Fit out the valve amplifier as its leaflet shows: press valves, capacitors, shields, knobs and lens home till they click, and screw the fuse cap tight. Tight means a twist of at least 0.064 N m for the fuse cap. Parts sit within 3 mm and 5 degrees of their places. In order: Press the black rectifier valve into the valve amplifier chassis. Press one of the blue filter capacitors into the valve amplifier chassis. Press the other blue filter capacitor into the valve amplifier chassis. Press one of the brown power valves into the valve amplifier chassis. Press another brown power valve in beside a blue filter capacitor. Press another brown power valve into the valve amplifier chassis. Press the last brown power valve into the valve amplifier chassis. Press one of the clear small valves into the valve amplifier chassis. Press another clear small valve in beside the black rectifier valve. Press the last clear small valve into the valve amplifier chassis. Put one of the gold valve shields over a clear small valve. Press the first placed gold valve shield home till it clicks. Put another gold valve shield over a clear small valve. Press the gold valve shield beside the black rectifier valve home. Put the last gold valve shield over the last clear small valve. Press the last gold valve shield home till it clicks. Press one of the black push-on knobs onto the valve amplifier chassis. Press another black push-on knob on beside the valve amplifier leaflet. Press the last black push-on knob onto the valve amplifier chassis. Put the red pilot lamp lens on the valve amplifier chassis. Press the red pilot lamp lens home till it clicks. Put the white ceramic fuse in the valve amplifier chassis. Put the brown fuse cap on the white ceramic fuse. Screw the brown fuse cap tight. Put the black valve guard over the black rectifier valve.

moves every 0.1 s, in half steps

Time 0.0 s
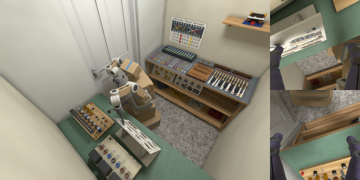C548 R439754500500600500540500409126t500426646i500574647e438709558 L454740400500600500460500592126t500575646i500426647e482703453

R501498504 L503496503
R501494504 L503494503
R503486503e499492498 L503486503e497494497
R503476503e500482497 L501476504e499482496
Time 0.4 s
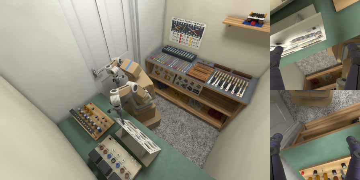C548 R439752500500600500540500409126t500426646i500574647e438708559 L454738400500600500460500591126t500575646i500426647e482703453

R503466503498500501500e502470496 L504464505498500501500e499470496
R503458503e500464497 L503456503e499464496
R503448503e499460498 L503446503e499462493
R501444504e496462498 L501442504e498464491
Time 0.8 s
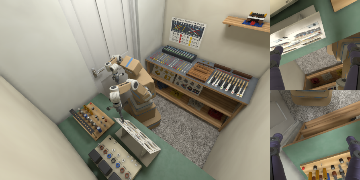C548 R440743501500600500540500409126t500426646i500574647e439700559 L454729400500600500460500592126t500575646i500426647e483695453

R501446504e497464497 L501446504e498464491
R500454503e500464497 L501452502e498464491
R501456502e502462496 L501454502e498464491
R503456503e502462499 L501454504e498464494
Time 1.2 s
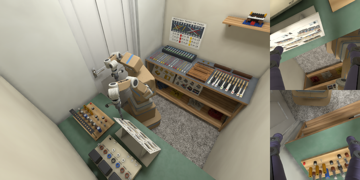C548 R440734500500600500540500409126t500426646i500574647e439692559 L454719400500600500460500591126t500575646i500426647e483687452

R501456504e503460500 L501456504e498464494
R501458504e504458499 L501458504e498464494
R501458504e504458499 L503456503e499464493
R501454502e506458500 L501452502e499462493
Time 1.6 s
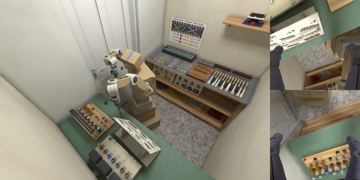C548 R439725501500600500540500409126t500426646i500574647e440683560 L454710400500600500460500592126t500575646i500426647e483679452

R500454503e506456500 L500454503e499462493
R501456504e506458500 L501456504e498464494
R501458504e506458500 L501458504e498464494
R501454504e504458502 L503454503e496464493
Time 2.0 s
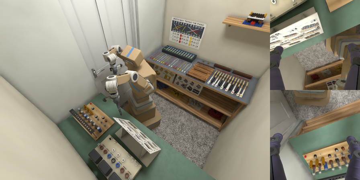C548 R439716501500600500540500409126t500426646i500574647e442673561 L454701400500600500460500592126t500575646i500426647e484670452

R500454503e504458499 L501454504e496464493
R500458503e504458499 L501456504e499464493
R503458503e504458499 L500458503e499464493
R503458503e504458499 L501458502e498464491
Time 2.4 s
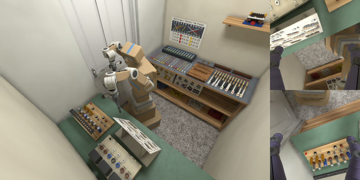C548 R439707500500600500540500409126t500426646i500574647e443664561 L454693400500600500460500592126t500575646i500426647e484662451

R500458503e503460500 L503458503e496464493
R500456503e502460499 L501456504500500500500e498464494
R501460504e502458499 L501460504e498462494
R501472504500500500500e504460499 L501470504e497464497
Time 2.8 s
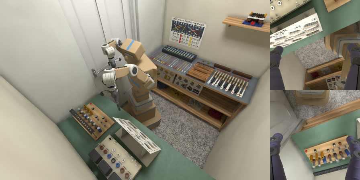C548 R439699500500600500541500409126t500426646i500574647e445655562 L454685400500600500460500592126t500575646i500426647e484654451

R501482504e504474499 L501482504e497478497
Re502492499 Le496494495
hold
hold
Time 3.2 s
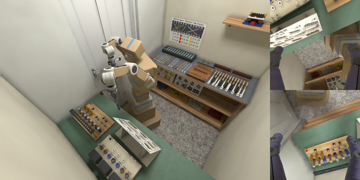C548 R439698500500600500540500409126t500426646i500574647e446651562 L454684400500600500460500592126t500575646i500426647e484650451

hold
hold
R503494503 L503492503
R503486503e497492497 L503484503e498492494
R501476504e497480497 L503474503e499480496
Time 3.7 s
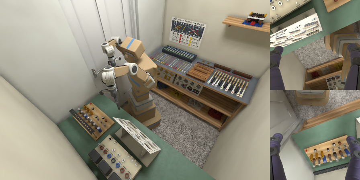C548 R439697500500600500540500409126t500426646i500574647e446650562 L454683400500600500460500592126t500575646i500426647e484650451

R501464504e500466500 L503464503e499468496
R501456504e500460500 L502456506e498464494
R503446503e497460497 L501446504e496464493
R503442503e495462497 L501440504e496464490
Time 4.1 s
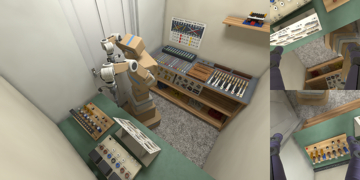C548 R439688500500600500540500409126t500426646i500574647e446642562 L454674400500600500460500592126t500575646i500426647e484642451

R501448504e496462498 L503448503e496464490
R501454504e499460498 L503454503e496464493
R501454504e500460497 L501456504e498462494
R504456505e500460497 L501456504e498462494
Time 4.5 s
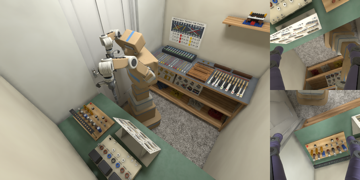C548 R439678500500600500540500409126t500426646i500574647e446633563 L454664400500600500460500592126t500575646i500426647e484634450

R504454505e500460497 L503456503e498462494
R504456505498500501500e500458497 L503456503e498462494
R502454506e500460497 L501454504e498462494
R502456506e497462497 L502456506e496464495
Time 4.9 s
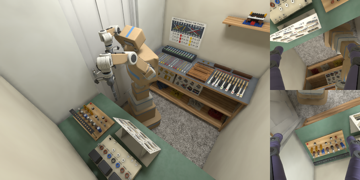C548 R440669501500600499541500409126t500426646i500574647e447624563 L454655400500600500460500592126t500575646i500426647e484625450

R502452506e497462497 L502454506e496464495
R503454503e499460496 L501456504e498462494
R503454503e499460496 L501456504e496462493
R504456505e499460496 L503456503e496462493
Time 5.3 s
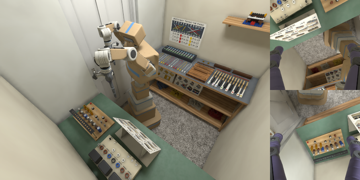C548 R440660501500600499541500409126t500426646i500574647e447615563 L454647400500600500460500592126t500575646i500426647e484616450

R502454506e499460496 L503454503e498460494
R502454506498500501500e499460496 L502452506e498462494
R501456504e499462496 L502456506e496464495
R501458504e499462496 L501458504e496464495
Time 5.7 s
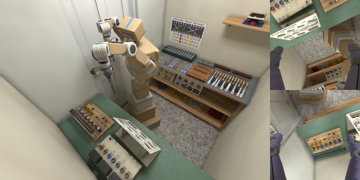C548 R440651501499600499541499409126t500426646i500574647e448606563 L454638400500600500460500592126t500575646i500426647e484608450

R501456504e498462494 L501458504e498462494
R504456505e498462494 L501456504e498462494
R504462505e499462496 L504460505e497462497
R502470506e502460496 L504468505e497462500
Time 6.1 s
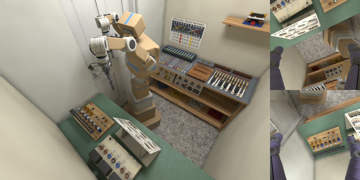C548 R440643501499600499541499409126t500426646i500574647e448597563 L454629400500600500460500592126t500575646i500426647e484599450

R501482504e502476496 L502480506e496476498
R501490504 Le496492495
hold
hold
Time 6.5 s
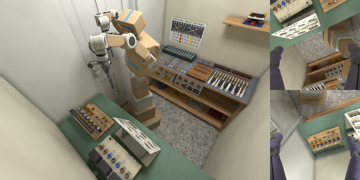C548 R440641501499600499541499409126t500426646i500574647e449593563 L454627400500600500460500592126t500575646i500426647e484595451

hold
hold
B500500501
B501501505
B501503513
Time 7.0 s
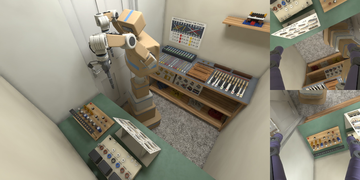C548 R440640500499600499541499409126t500426646i500574647e448593563 L454627400500600500459500591126t500575646i500426647e485595450

B502504521
B503506530
B504508538
L502498503 B504509546
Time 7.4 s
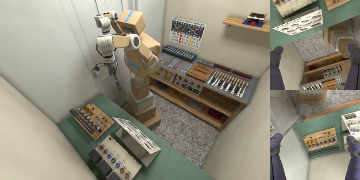C548 R443641493499600499548499412126t500426646i500574647e447594556 L466627394500600500452500588126t500575646i500426647e492595447

B505510553
B506512559
B506514566
B506514570
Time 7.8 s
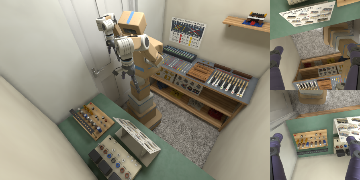C548 R452640479499600499562499422126t500426646i500574647e445593542 L491627385500600500438500578126t500575646i500426647e508595442

B507515574
B508516580
B508517584
B507517585
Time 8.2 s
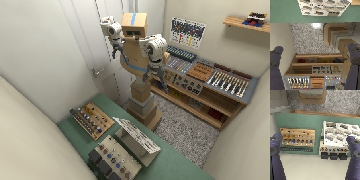C548 R467640463500600499578499438126t500426646i500574647e446593523 L525627380500600500422500563126t500575646i500426647e530595439

B507518587
B508518586
B508518587
B508518587
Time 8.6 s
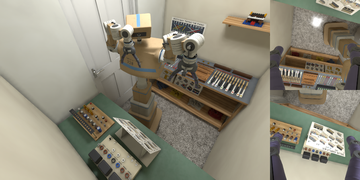C548 R488640450500600499591499459126t500426646i500574647e452593502 L565627384500600500409500541126t500575646i500426647e554595442

B507517584
B507516582
B507516579
B507515574
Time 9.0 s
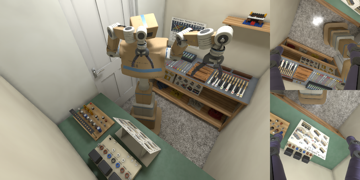C548 R509640443500600499598499482126t500426646i500574647e462593485 L600627397500600500402500519126t500575646i500426647e575595451

B507514569
B506513562
B505512557
B505510551
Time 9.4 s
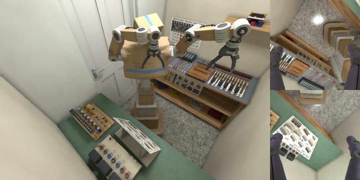C548 R527640440501600499600499500126t500426646i500574647e473593474 L625627412500600500400500500126t500575646i500426647e591595461

B504508542
B503507534
B502505526
B502503518
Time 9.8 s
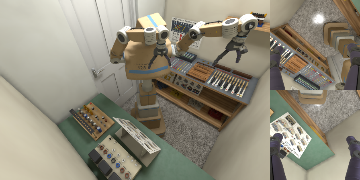C548 R537640440501600499599499511126t500426646i500574647e480593468 L637627423500600500401500490126t500575646i500426647e598595468

B501502509
B502500507
B504498514
B508496528
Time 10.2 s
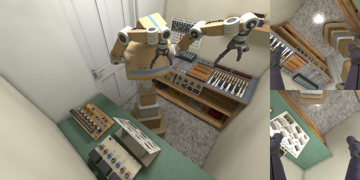C548 R540640440501600499599499514126t500426646i500574647e481593466 L640627426500600500401500486126t500575646i500426647e600595469

B512495542
B516494555
B519493565
B521492571
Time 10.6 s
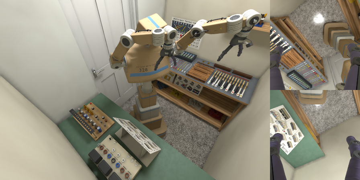C548 R548641437501600499596499528126t500426646i500574647e487594454 L650627438500600500404500472126t500575646i500426647e604595475

B523491577
B523491578
R494498503 L494496503 B522491576
B520492569
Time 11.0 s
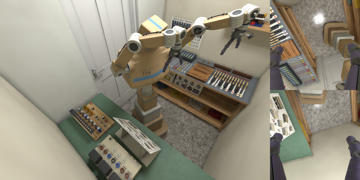C548 R560641436501600499587499549126t500426646i500574647e497593439 L659627459500600500413500451126t500575646i500426647e606595485

B518493560
B515495549
B511496538
B506497522
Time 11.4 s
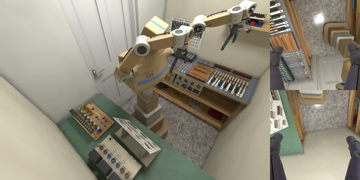C548 R569641436501600499579500561126t500426646i500574647e506593430 L664627474500600500421500439126t500575646i500426647e607595492

hold
hold
hold
hold
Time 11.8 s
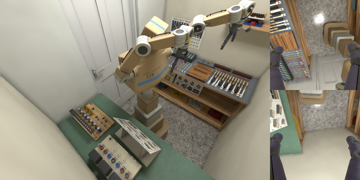C548 R570640437501600499578499562126t500426646i500574647e507593429 L664627475500600500422500438126t500575646i500426647e607595492

hold
hold
R494498501502502499500 L494496501
R492498506504506500500
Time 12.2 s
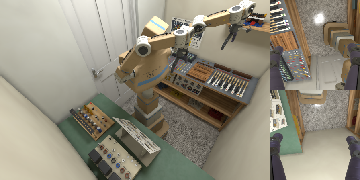C548 R570641437501600500579499562126t500426646i500574647e507593429 L664627475500600500422500438126t500575646i500426647e607595492

R491498509509512500500
R492500511513518503500
R492500515517522503500
R491498518520526504500
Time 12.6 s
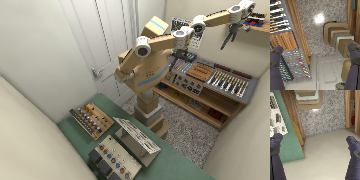C548 R569641439500600508585496552126t500426646i500574647e506593426 L664627475500600500421500438126t500575646i500426647e607595492

R488496521523532506500
R485494523527538509500
R484492526530542512500
R482486527535548516500e498514445
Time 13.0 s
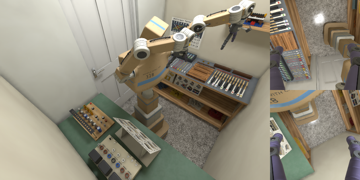C548 R567640444498596527596494527126t500426646i500574647e504593419 L664627475500600500421500438126t500575646i500426647e607595492

R480482528535550521500e498518441
R478476527537552526500
R474472524538554532500
R470466521539558539500
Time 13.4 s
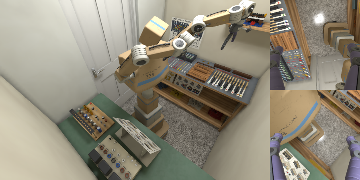C548 R563635450496586552599511489126t500426646i500574647e501596407 L664627475500600500421500438126t500575646i500426647e607595492

R467460519537558544500
R462454514538560550500
R458452505536558556500
R456450497536558560500
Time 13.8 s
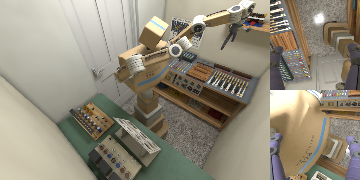C548 R557626454496568573576550459126t500426646i500574647e495601394 L664627475500600500422500438126t500575646i500426647e607595492

R453448490536556567500
R447448484534554573500
R446452476532552573500
R441458467531554581500
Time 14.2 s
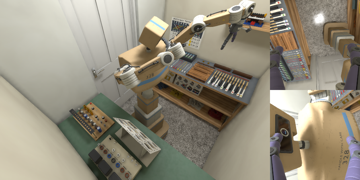C548 R547616451500547588523586454126t500426646i500574647e486612379 L664627475500600500421500438126t500575646i500426647e607595492

R438466460528552584500
R436474456527552587500
R438484455528552589500
R438496452527554591500
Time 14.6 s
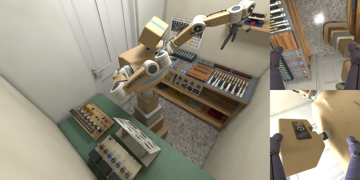C548 R535610441512531594453585478126t500426646i500574647e472625368 L664627475500600500421500438126t500575646i500426647e607595492

R440508451527558594500
R443518452527562596500e412560485
R446528455528564593500e415556495
R450534458530568592500e413546505
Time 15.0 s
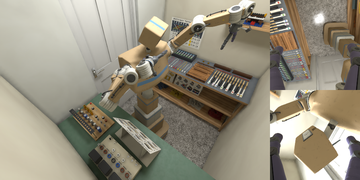C548 R524614430535528590410536524126t500426646i500574647e454639365 L663627475500600500421500438126t500575646i500426647e607595492

R452536461533572589500e412534517
R451532469532574582500e418520523
R448528472534578577500e416508533
R446520477536580569500e419498540
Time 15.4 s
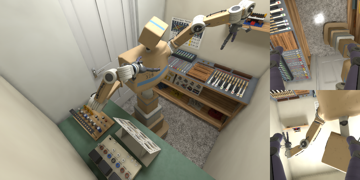C548 R515621422560537571434473570126t500426646i500574647e435644370 L663627475500600500421500438126t500575646i500426647e607595492

R446510480539582556500e427496543
R443502484541584547500e436494543
R443500488545584536500e440498545
R441498489551586526500e437502553
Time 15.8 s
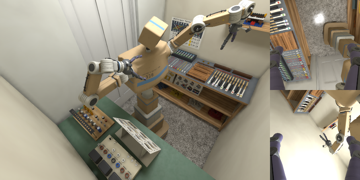C548 R504623416580544540496437577126t500426646i500574647e420644380 L663627475500600500421500438126t500575646i500426647e608595492

R438500484556590515500e437510558
R437506467560596504500e436518570
R440526434555598499500e430526588
R455554400529578510500e440520595
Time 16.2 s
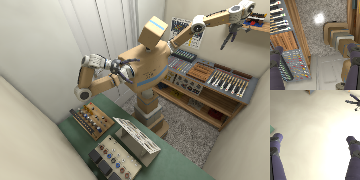C548 R491625407592540498539413531126t500426646i500574647e405648395 L663627475500600500421500438126t500575646i500426647e608595492

R468582386500544527500e453502586
R477594400483514542500e468484570
R476596420478498546500e478472555
R468600435477490549500e486462549
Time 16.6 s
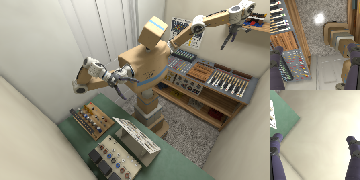C548 R485644385578559479563427526126t500426646i500574647e398646410 L663627474500600500421500438126t500575646i500426647e608596492

R458598452479484548500e493458544
R450596462482480549500e497452539
R445592474486478547500e502450535
R440586483492476546500e505446529
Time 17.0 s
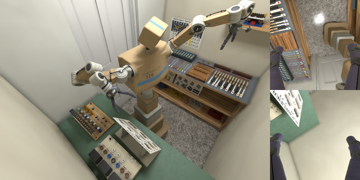C548 R475664375557579479578455543126t500426646i500574647e397638418 L663627475500600500421500438126t500575646i500426647e608595492

R436580492494474546500e509448522
R433572500496474542500e513450518
R432562507499472538500e516452514
R435552512501474538500e517452512
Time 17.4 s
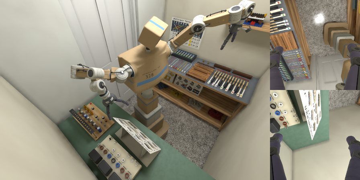C548 R460680374536592485578479559126t500426646i500574647e398628423 L663627475500600500421500438126t500575646i500426647e608595492

R436544516502474535500e518454509
R440536519504476531500e519458506
R443530519507478528500e518462505
R447522519505480524500e519468502
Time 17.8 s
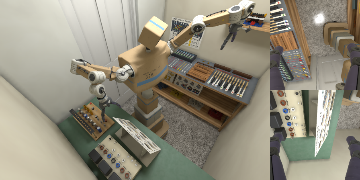C548 R447689377516598493569494572126t500426646i500574647e402619425 L663627475500600500421500438126t500575646i500426647e608596492

R453516519506482521500e515472499
R460512518506484517500e515474499
R468508516504486513500e513480500
R475504512504490512500e510484497
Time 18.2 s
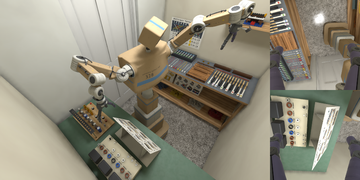C548 R438692380505600498561499579126t500426646i500574647e405615426 L663627475500600500421500438126t500575646i500426647e608595492

R481502512504492509500e509488496
R488500508503496505500e507492496
hold
hold
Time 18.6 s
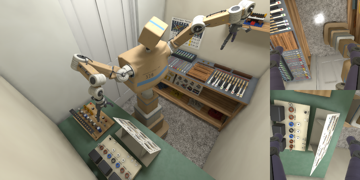C548 R435693381500600500558500582126t500426646i500574647e406613426 L663627475500600500421500438126t500575646i500426647e608596492

R500498504
hold
R497500504500498500500t500508500i500492500
R492510506500494500500t500512500i500488500e504492504
R485522510500492500500t500511500i500489500e505490511
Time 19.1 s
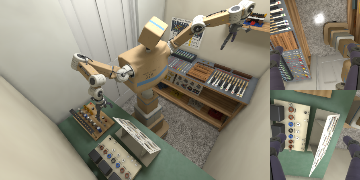C548 R434695382500600500556500583112t500435646i500564647e406613427 L663627475500600500421500438126t500575646i500426647e608596492

R478530515500490500500t500508499i500490499
R477530516500488500500t500506500i500489500
R476530514498488501500t500505500i500489500
R475532512498488501500t500506500i500488500
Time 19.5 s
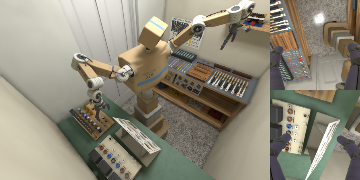C548 R429702384500600500549500587091t500443646i500551647e405614429 L663627475500600500421500438126t500575646i500426647e608596492

R464546518500482500500t500507500i500489500
R451564522500476500500t500508500i500489500
R436578529498472501500t500508500i500488500
R429582533498468501500t500508500i500488500
